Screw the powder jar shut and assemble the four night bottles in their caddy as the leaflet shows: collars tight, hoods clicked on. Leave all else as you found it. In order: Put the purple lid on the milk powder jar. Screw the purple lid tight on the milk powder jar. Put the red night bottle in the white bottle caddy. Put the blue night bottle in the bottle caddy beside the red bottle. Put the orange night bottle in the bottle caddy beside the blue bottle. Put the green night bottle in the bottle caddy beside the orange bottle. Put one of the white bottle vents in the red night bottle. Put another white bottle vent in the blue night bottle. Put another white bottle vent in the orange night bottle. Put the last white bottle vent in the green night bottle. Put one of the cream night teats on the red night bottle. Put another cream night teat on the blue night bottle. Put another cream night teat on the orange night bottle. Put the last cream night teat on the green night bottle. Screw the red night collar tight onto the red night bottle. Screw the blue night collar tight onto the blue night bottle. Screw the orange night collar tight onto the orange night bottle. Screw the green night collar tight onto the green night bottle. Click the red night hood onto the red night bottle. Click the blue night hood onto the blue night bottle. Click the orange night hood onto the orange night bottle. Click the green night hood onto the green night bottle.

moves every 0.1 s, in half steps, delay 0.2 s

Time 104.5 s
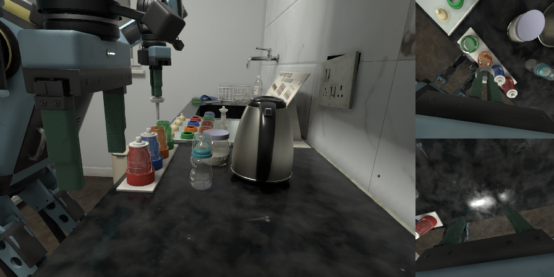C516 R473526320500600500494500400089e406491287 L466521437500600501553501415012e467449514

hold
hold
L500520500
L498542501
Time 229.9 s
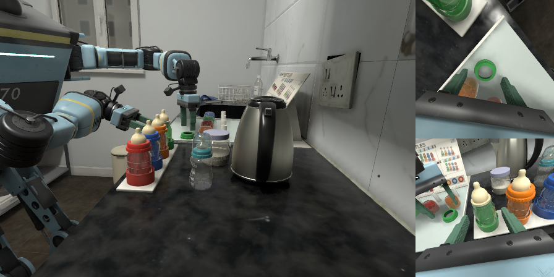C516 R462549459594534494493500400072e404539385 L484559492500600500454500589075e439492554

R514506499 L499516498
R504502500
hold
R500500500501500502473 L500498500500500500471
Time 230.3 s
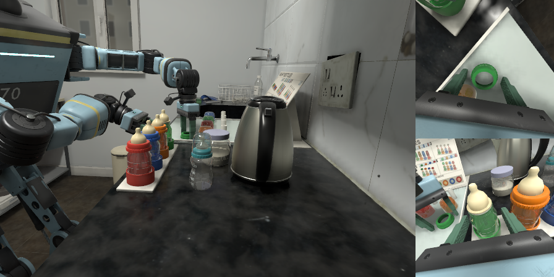C516 R468551458594534494494500400072e405537385 L484566492500600500454500589075e439495554

hold
hold
hold
hold
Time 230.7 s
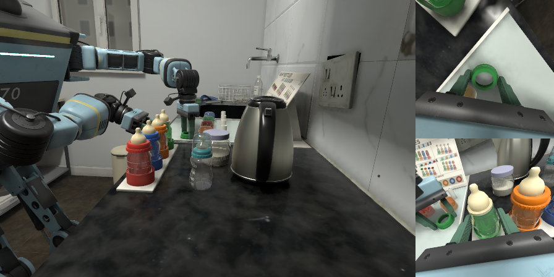C516 R468551458594534494494500400056e405537385 L484566492500600500454500589057e439495554

hold
L500480500500498500500
L500458500500492500500
L499436496500482500500e500468500
L494424491501472502500
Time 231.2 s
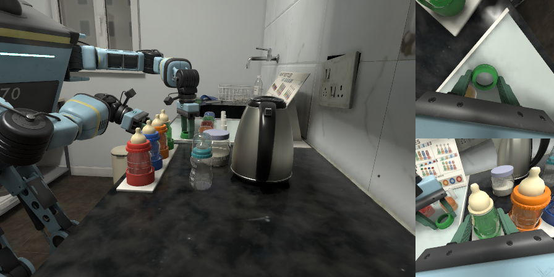C516 R468551458594534494494500400055e405537385 L484564492500600500454500589056e439495554

L492418486501466502500
L489422478500466500500
L484430470500466500500
L481440462501464502500
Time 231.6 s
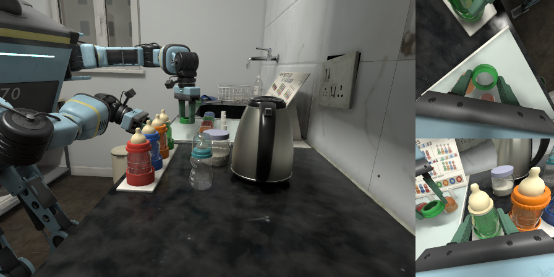C516 R468551458594534494494500400055e405537385 L483548490500600500437500578056e439488554

L479450457499464503500
L473458448498464501500
L467464438500464500500e515470462
L463468428500466500500
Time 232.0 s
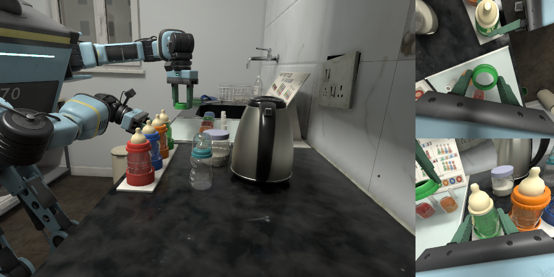C516 R468551458594534494494500400055e405537385 L479535483500600500419500558056e441482550

L461476423498466501500
L463486427498466501500
L472498444499468503500
L482510464499472503500
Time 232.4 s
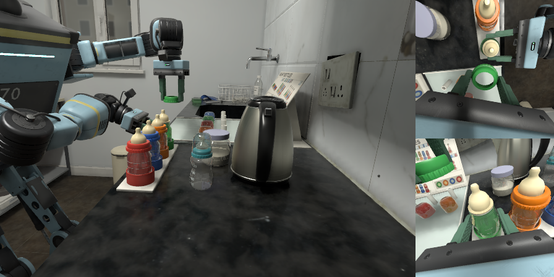C516 R468551458594534494494500400055e405537385 L471528468500600500406500535056e444477540

L491516482500478500500
L496514491500484500500
hold
hold
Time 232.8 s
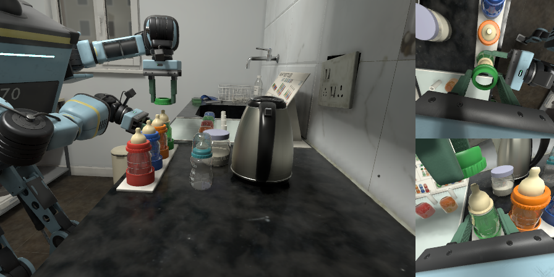C516 R468551458594534494494500400055e405537385 L467529459500600500401500514056e446476534

hold
L501520497
L500538494
L498548494
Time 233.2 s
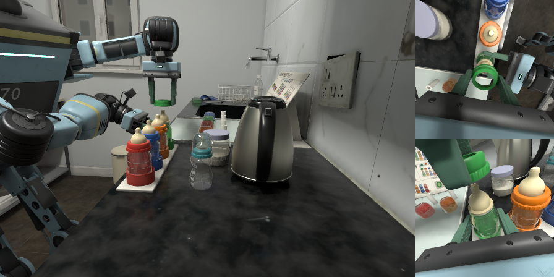C516 R468551458594534494494500400055e405537385 L466530458500600500401500511056e447476533

L501546497499500498500e503516501
L500540500e501508502
L500528500e502512499
L500522500e502512499
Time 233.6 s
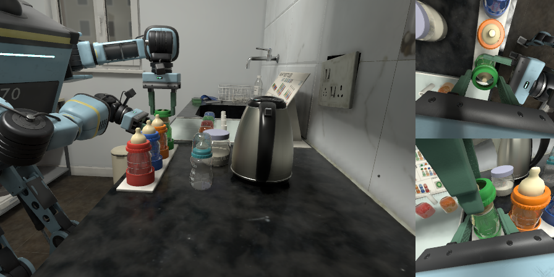C516 R468551458594534494494500400055e405537385 L466539457500600500401500511056e448480533

L500522500
hold
hold
L500506500500522500500
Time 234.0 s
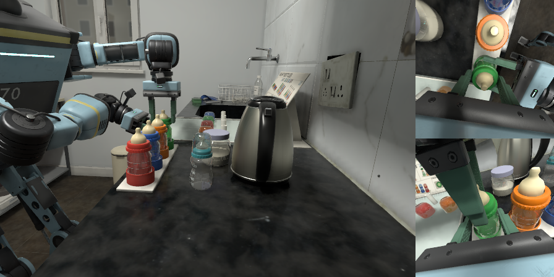C516 R468551458594534494494500400055e405537385 L466544457500600500401500511056e448483533

L500506500500550500500
L500506500502578499500
L502504499502600499500
L502504499502610499500e501504497
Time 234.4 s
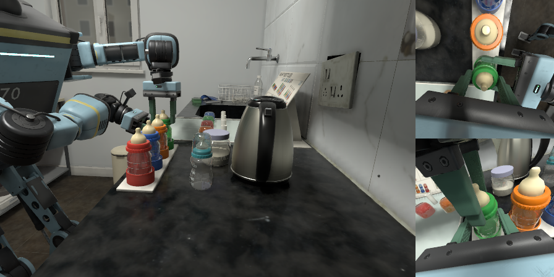C516 R468551458594534494494500400055e405537385 L466545457500600500404500528056e448483533

L500504500501610497500
L500504500501610497500
L500504500502612499500
L502504499502612499500e500500500
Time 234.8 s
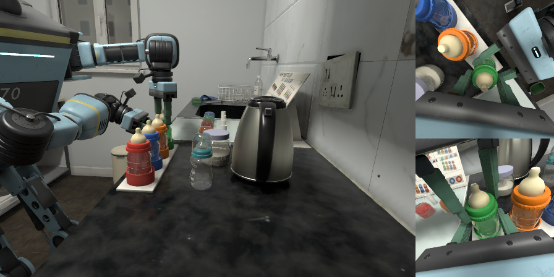C516 R468551458594534494494500400055e405537385 L466545457500600500451500587056e448484533

L502504499502612499500
L500504500501612497500
L501504502501612497500
L501504502501612497500
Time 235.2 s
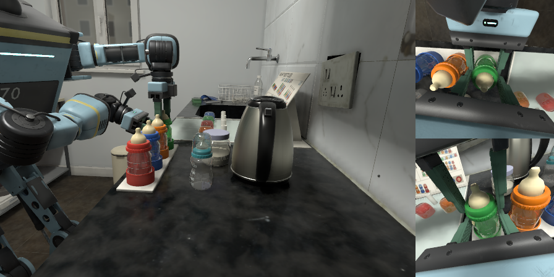C516 R468551458594534494493501400055e405537385 L466545457500600500532500595056e448485533

L503504501503610497500
L503504501503610497500e501500497
L503502501503612497500
L503502501502612495500
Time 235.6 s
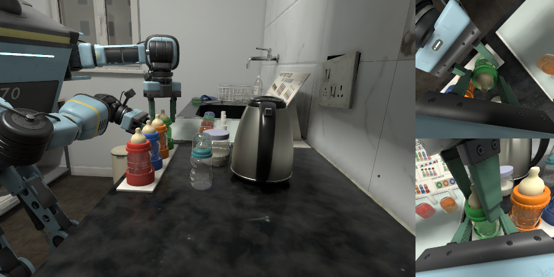C516 R468551458594534494494500400055e405537385 L466545457499600499592501540056e448487533

L503502501500612496500
L503502501500612496500e499498503
L502502499500610496500
L502502499500610496500
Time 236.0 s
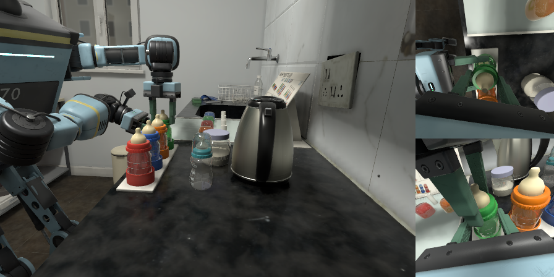C516 R468551458594534494494500400055e405537385 L466545458499600500591501458056e448488533

L502502499499610498500
L502500499499610498500
L502500499499610498500e498500507
L502500499499610498500
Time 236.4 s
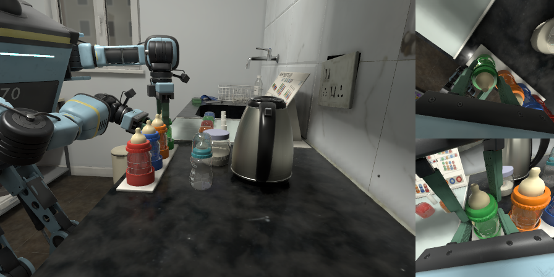C516 R468551458594534494494499400055e405537385 L466545458500600501530501405056e448488533

L500500500499610498500
L500500500500610500500
L500500500502606499500e499498503
L500500500502586499500
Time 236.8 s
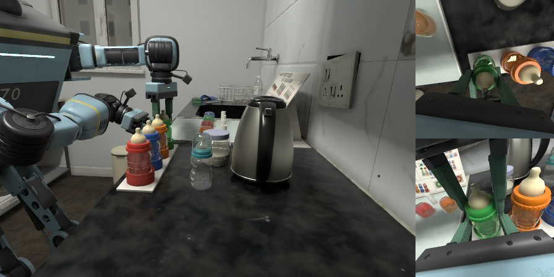C516 R468551458594535494494500400055e405537385 L466545457500600500449500414056e448489533

L500500500502562499500
L500500500500534500500
hold
hold
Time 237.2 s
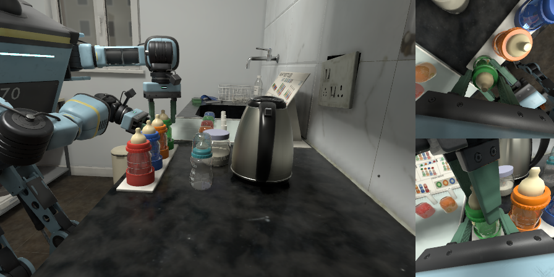C516 R468551458594534494494500400055e405537385 L466545457500600500407500462056e448489533

L500500500500500500512
hold
hold
hold
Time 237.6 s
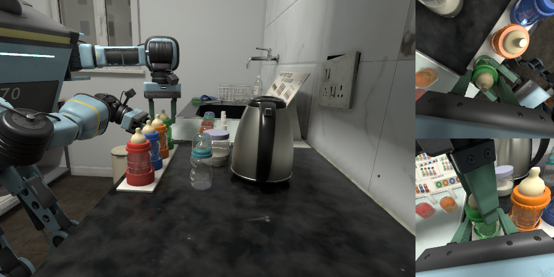C516 R468551458594534494494500400055e405537385 L466545457500600500406500467059e448489533

L500500500500496500500
L500500500500478500500
L500500500500452500500
L500500500500424500500
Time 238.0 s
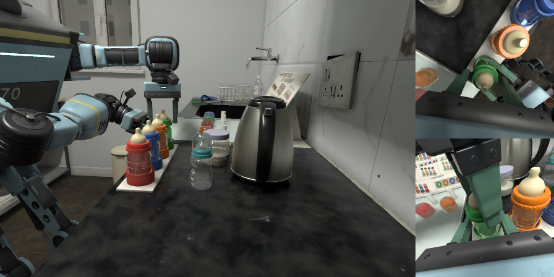C516 R468551458594534494494500400055e405537385 L466545457500600500406500466068e448489533

L500500500498402501500e500494500
L500500500498394501500
L500500500498392501500
L502498499498390501500
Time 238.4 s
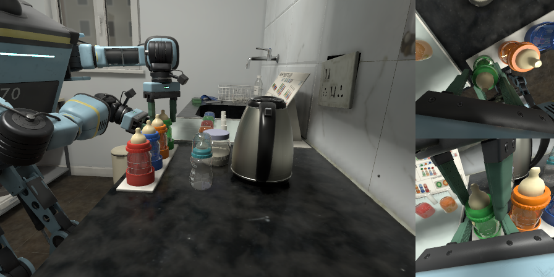C516 R468551458594534494494500400055e405537385 L466545457500600500437500423068e448489533

L500500500499390503500e500494496
L500500500499392503500
L500500500498392501500
L500502500498390501500
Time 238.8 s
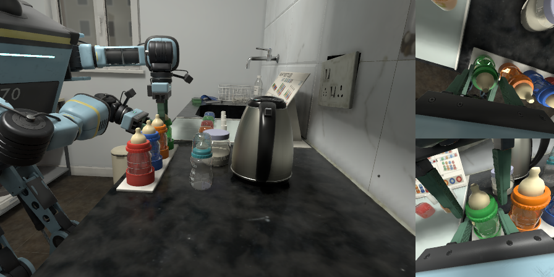C516 R468551458594534494494500400055e405537385 L466545458500600500514500401068e448488533

L500500500498392501500e499492503
L500500500498392501500
L500500500498390501500
L500500500498390501500
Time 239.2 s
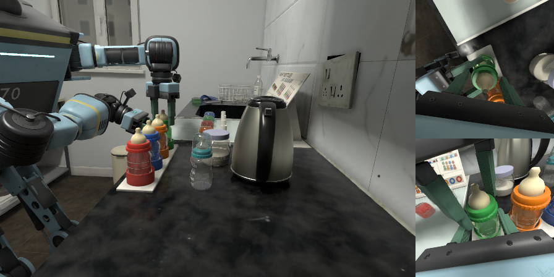C516 R468551458594534494494500400055e405537385 L466545458500600500582500443068e448487533

L500500500499392503500e500492496
L500500500499392503500
L502498499498390501500
L500500500500390500500
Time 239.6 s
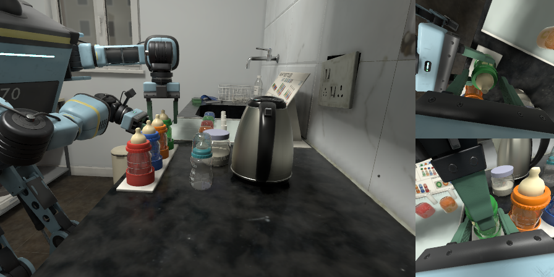C516 R468551458594534494494500400055e405537385 L466545458500600500597500522068e448486533

L500500500500396500500
L500500500498414501500e499490498
L500500500498438501500
L500500500500468500500
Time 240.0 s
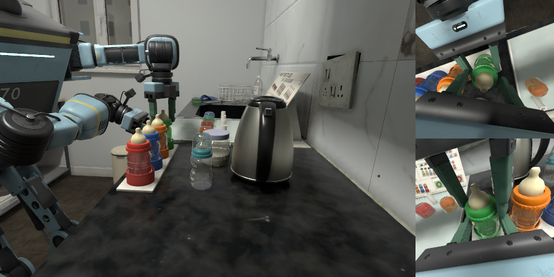C516 R468551458594534494494500400055e405537385 L466545458500600500550500586068e448486533

L499502498500490500500
hold
L500500500500500500477
hold
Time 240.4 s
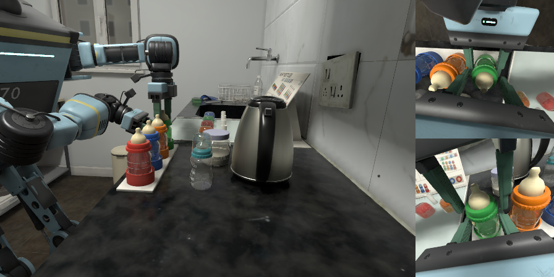C516 R468551458594534494494500400055e405537385 L466545457500600500523500597068e448485533

hold
hold
hold
hold
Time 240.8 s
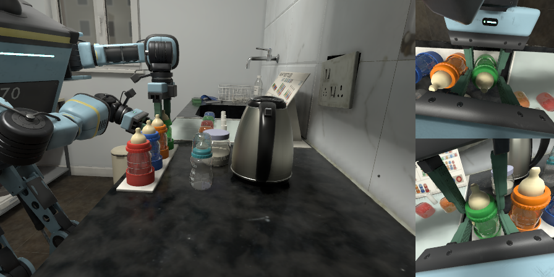C516 R468551458594534494494500400055e405537385 L466545457500600500523500597057e448485533

L500502500500512500500
L500502500500526500500
L500502500500546500500
L500502500502564499500
L500502500502582499500
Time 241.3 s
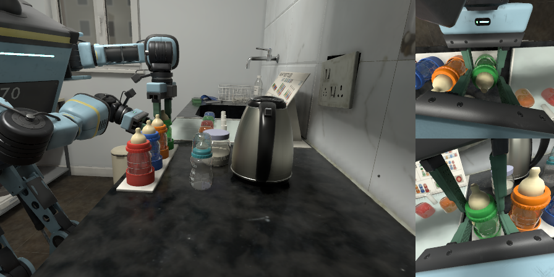C516 R468551458594534494494500400055e405537385 L466545457500600500536500593057e448485533

L501502502502596499500
L501502502502602499500
L501502502501604497500e500498500
L501502502503604497500
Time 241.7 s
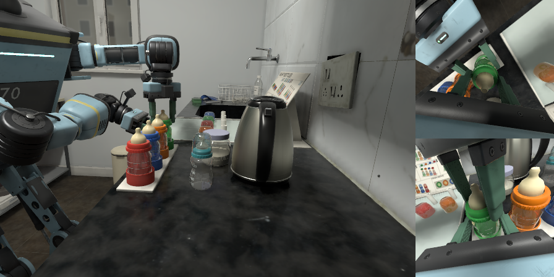C516 R468551458594534494494500400055e405537385 L466545457499600500585501552057e448487533

L503502501503602497500
L503502501501602497500
L503502501500604496500
L503502501500604496500e499498503
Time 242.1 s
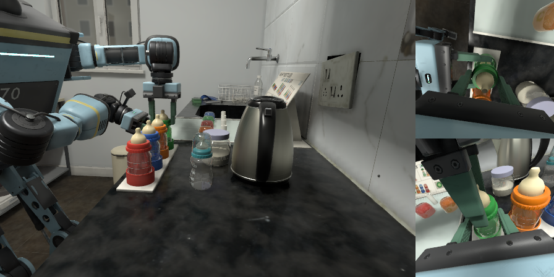C516 R468551458594534494494500400055e405537385 L466545457499600500597501477057e448487533

L503502501500604496500
L504502500500604496500
L503500501499604496500
L502500499499602496500
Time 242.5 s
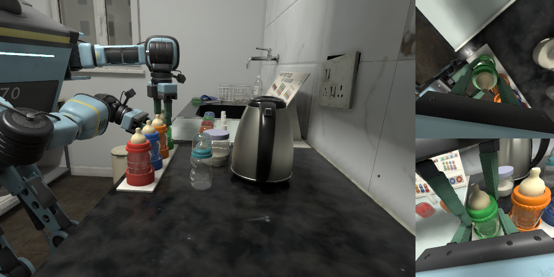C516 R468551458594534494494499400055e405537385 L466545458499600501552501415057e448487533

L502500499499600498500e500498500
L502500499499590498500
L502500499497574499500
L502500499497552499500
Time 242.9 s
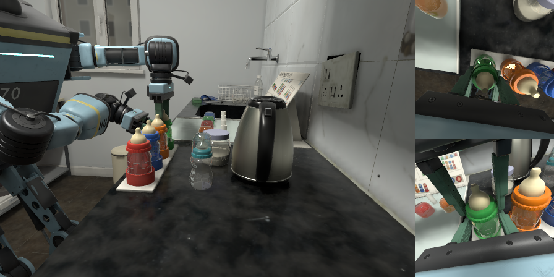C516 R469551458594534494494499400055e405537385 L466546458500600501479501402057e448488533

L502500499498536501500
L502500499500530500500
L502500499500530500500
L502500499498530501500
